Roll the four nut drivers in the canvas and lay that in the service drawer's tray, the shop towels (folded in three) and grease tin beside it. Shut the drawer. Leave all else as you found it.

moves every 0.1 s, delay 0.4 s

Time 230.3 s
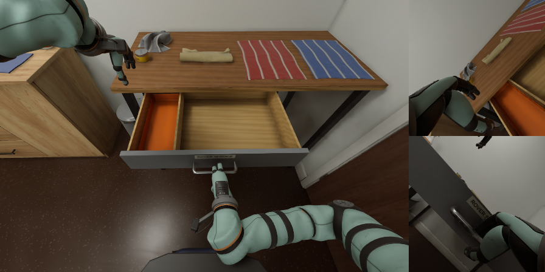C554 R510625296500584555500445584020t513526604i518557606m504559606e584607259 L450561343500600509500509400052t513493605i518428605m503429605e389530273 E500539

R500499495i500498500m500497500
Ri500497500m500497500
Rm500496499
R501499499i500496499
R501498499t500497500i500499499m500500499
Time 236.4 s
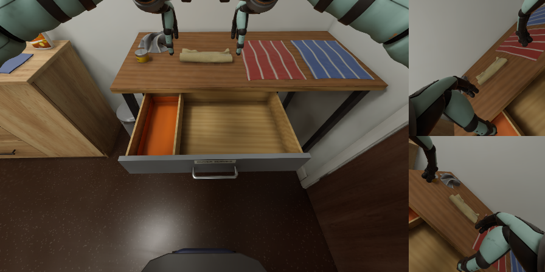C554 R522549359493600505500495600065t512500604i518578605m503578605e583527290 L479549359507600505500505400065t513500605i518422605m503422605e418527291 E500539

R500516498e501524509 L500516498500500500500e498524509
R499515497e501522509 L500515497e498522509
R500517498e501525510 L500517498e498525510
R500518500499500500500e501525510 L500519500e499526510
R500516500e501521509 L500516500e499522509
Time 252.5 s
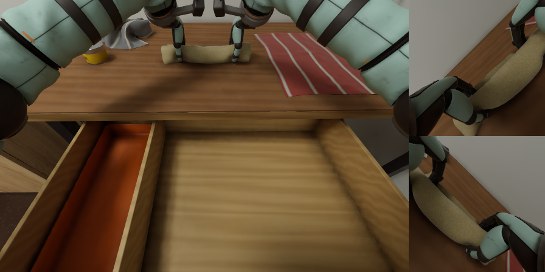C551 R520550358493600501501499600021t513524604i518557605m503557605e569528278 L484550359507600502500502400020t513476605i518444605m504441605e435527279 E500521

Rt501508499i500495500m500497500
Rt501513497i500492498m500495499 Lt500501500i500499500m500502500
Rt502514496i499491498
Rt502515495i499491497m500494498 Lt500498500i500503500m500503500
Rt502517494i499490497m500493498 Lt501494499i500502500m500501500
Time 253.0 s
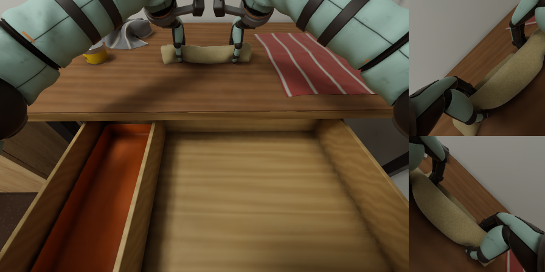C551 R520550358493600501501499600020t512524604i518556605m503557605e569528278 L484550359507600502500502400020t512476605i518445605m504442605e435527279 E500521

Lt501487496i500506498m500504498
Lt502480494i500511497m500507498
Lt502482494
Ri500490497 Lt502485494i499509497
Lt501489496
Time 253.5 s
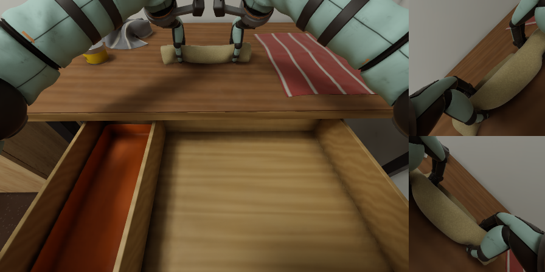C551 R520550358493600501501499600017t512526604i517554605m503556605e569528278 L484550359507600502500502400019t513476605i518445605m504443605e435527279 E500521

Lt501492497i499506498m500502499
Rt502517494 Lt501494499i500505499
Lt501497500i500503500m500501500
R500498498t502516495 L499498498t501498500i500502500m500500501
R500497498 L499497497t501498499
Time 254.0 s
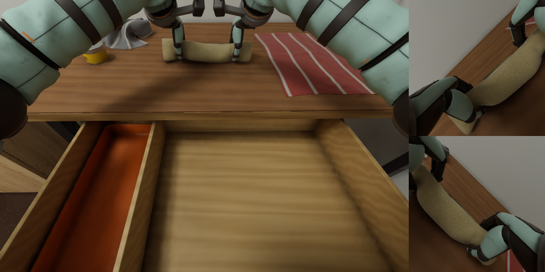C551 R520550358493600501501499600014t512527603i517553604m503555605e569528278 L484550359507600502500502400006t512467602i517449604m504448604e435527279 E500521

R500495497t502514495 L500495497t500499500m500501500
R500492496t501511496i500493498 L500492495t501500500i500502500m500501500
R500489495t501511497 L500489494t500501501i500501500
R500488495i500494498m500496499 L500488493
R500488494t501508498i500495499m500497500 L500487491
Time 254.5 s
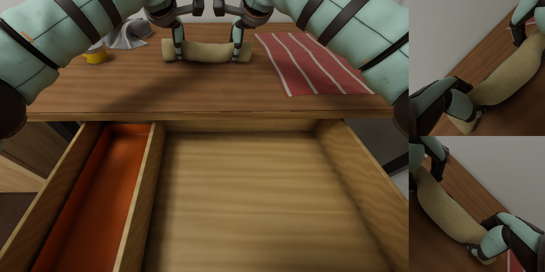C551 R520550357493600501501499600012t513529603i518552604m503554605e569527278 L484550358507600502500502400007t513468603i518448605m504447605e434527279 E500521

R500487490 L500486488
R500484485t501506498i500497499 L500484485499501500500
R501481480t501502499i500499500m500498499 L500482480
R500480477t501501500 L500480477t500499500
R500480476t501503499 L499480476e490489495
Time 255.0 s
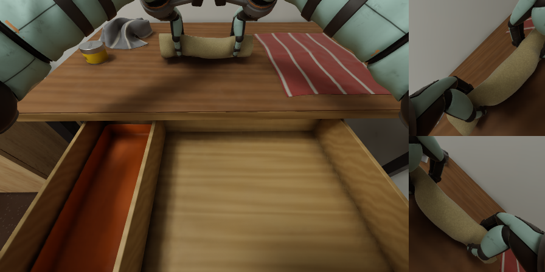C551 R520545355493600501501499600012t512529604i518552604m503554605e570525277 L484545355507600502500502400010t513470604i518448605m504447605e433524278 E500521

R500482477 L500482478
R500486482t501505499i499498500 L500486483
R500491488t501506499 L500491488
R500495494t501507498i500497499m500498499 L499496494
Rt501506498
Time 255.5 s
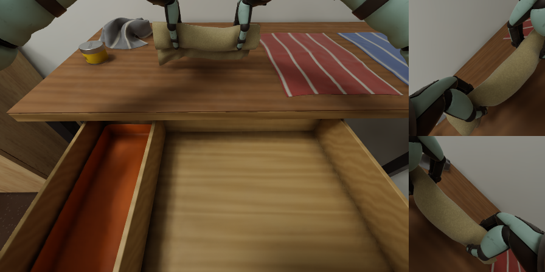C551 R520536345493600502501498600013t512527604i518552605m503554605e576520275 L484536345507600501499502400010t513470605i518448605m504447605e426519275 E500521

Rt501505499i500498500m500498500
Rt501504499i500499500
Rt501505499i500498499 L500497498
Rt501504499i500498499
Rt501503500i500499500
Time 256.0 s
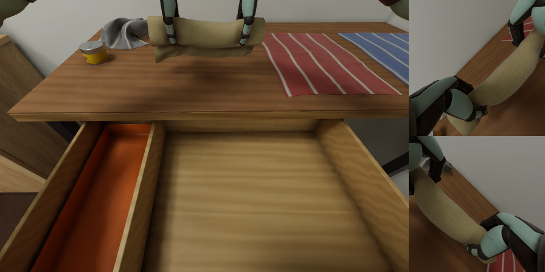C551 R520533341493600501501499600012t512528604i518552605m503554605e578519274 L484533341507600501499501400010t513470605i518448605m504447605e425517275 E500521

hold
Rt500502500
Ri500499500
hold
hold
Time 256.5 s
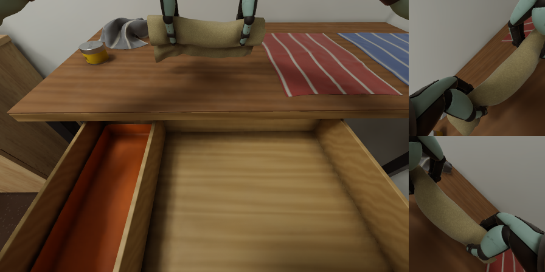C551 R520533341493600501501499600013t512527604i518552605m503554605e577518274 L484533341507600501499501400010t513470605i518448605m504447605e425517275 E500521

B498500500
B496500500
B495500500
Rt501502500 B494500500
B493500500
B492500500
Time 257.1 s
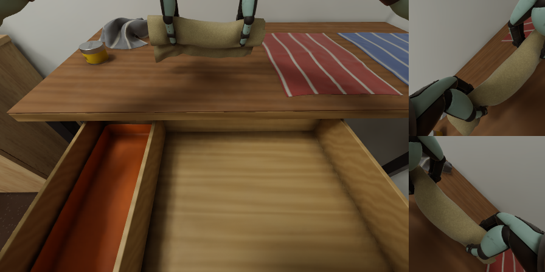C551 R520533341493600501501499600013t512527605i518552605m503554606e577518274 L484533341507600501499501400010t513470605i518448605m504447605e425517274 E500521

B491500500
L500498498 B490500500
B490500500
B490500500
B490500501
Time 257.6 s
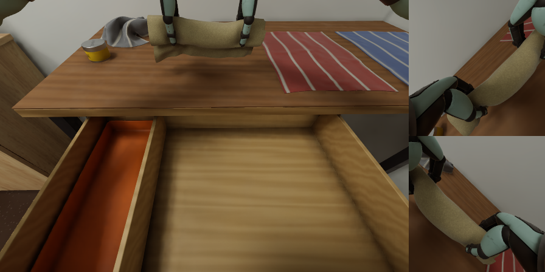C551 R520533341493600501501499600014t513527605i518552605m503554606e577518273 L484533341507600501499501400010t513470605i518448605m504447605e425517274 E500521

B490500501
B491500500
B493500500
B494500500
B495500500
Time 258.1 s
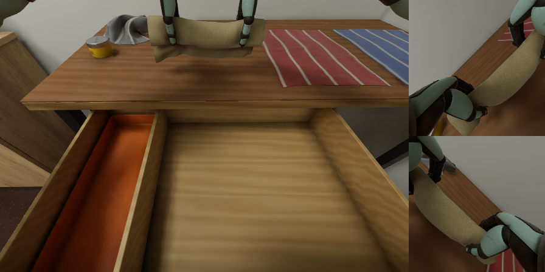C551 R520533341493600501501499600014t513527605i518552605m503554606e577519274 L484533341507600501499501400010t513470605i518448605m504447605e425517275 E500521

B496500500
hold
hold
B498500500
B496500500
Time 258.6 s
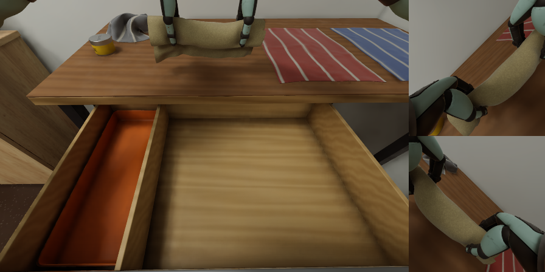C551 R520533341493600501501499600014t513527605i518552605m503554606e577519274 L484533341507600501499501400010t513470605i518448605m504447605e425517275 E500521

B494500500
B492500500
B491500500
B491500500
B491500500
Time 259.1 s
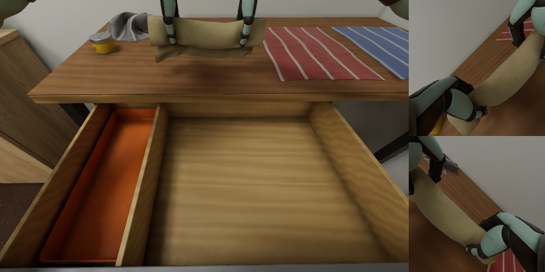C551 R520533341493600501501499600014t513527605i518552605m503554606e578518273 L484533341507600501499501400010t513470605i518448605m504447605e425517274 E500521

B492500500
B493500500
B495500500
hold
hold
